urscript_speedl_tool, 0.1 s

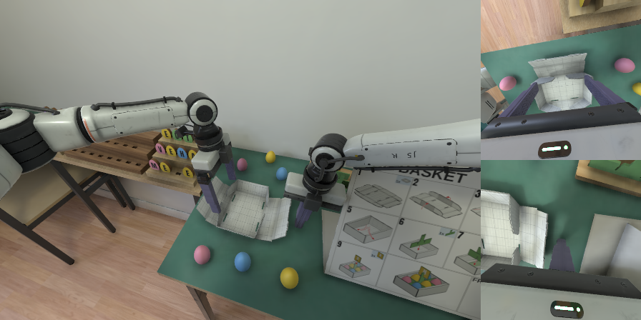R 170 481 289, -3 100 1, 95 3 -31, 0. L -47 427 359, 15 99 -5, 30 0 95, 120. Base. Camera 504, 0 65 76, 100 0 0

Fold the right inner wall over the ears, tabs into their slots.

speedl(in_tool([0.000, 0.000, 0.000, 0.00, 0.00, 0.00]), a=5) # right
rq_move(255) # right
speedl(in_tool([0.010, 0.000, 0.054, 0.01, 0.00, 0.04]), a=5) # left
rq_move(52) # left
set_base([0.000, 0.000, 0.00])
